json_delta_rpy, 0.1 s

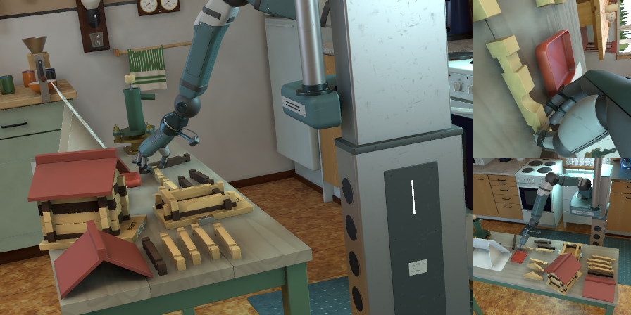R 469 519 27, 56 -5 -82, -2 100 -7, 19, tips 15 30 124, 24 64 125, 6 65 125. Base. Camera -1609 733 550, 95 -21 -24, -24 -96 -11

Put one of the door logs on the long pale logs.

{"arm": {"position": {"x": -4.7, "y": 0.1, "z": -1.4}, "rotation": {"roll": 0.1, "pitch": 0.2, "yaw": 0.0}, "grip": 0.22}}
